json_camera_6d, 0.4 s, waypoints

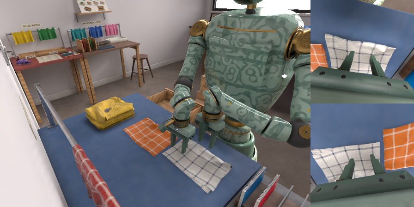R 96 181 770, -1 87 50, -70 -36 61, 46. L 217 165 792, -3 90 44, 59 37 -72, 46. Base. Camera 1376, -4 -87 -50
{"right": {"position": [0.096, 0.181, 0.770], "rotation": [-0.711, 0.344, -0.613, -0.703, -0.359, 0.614], "gripper": 0.046}, "left": {"position": [0.217, 0.165, 0.792], "rotation": [0.804, -0.243, 0.542, 0.593, 0.367, -0.716], "gripper": 0.046}, "base": [0.000, 0.000, 0.000]}

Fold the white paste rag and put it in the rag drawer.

{"right": {"position": [0.118, 0.209, 0.729], "rotation": [-0.743, 0.410, -0.530, -0.665, -0.354, 0.658], "gripper": 0.046}, "left": {"position": [0.214, 0.164, 0.795], "rotation": [0.748, -0.295, 0.595, 0.664, 0.352, -0.659], "gripper": 0.046}, "base": [0.000, 0.000, 0.000]}
